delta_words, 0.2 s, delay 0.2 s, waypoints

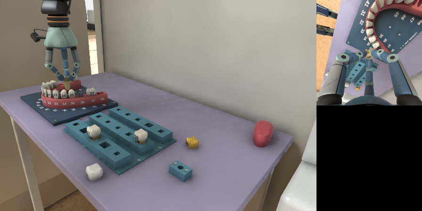R -289 206 691, 1 100 -1, 68 0 74, 14, tips 0 -16 146, 12 7 147, -13 8 146. Base. Camera 335, 1 40 92, 100 -4 0

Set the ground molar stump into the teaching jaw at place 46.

R left 27 down 1 away 44 cw 8 close 14t500506497i491495495m508496496 B501500501
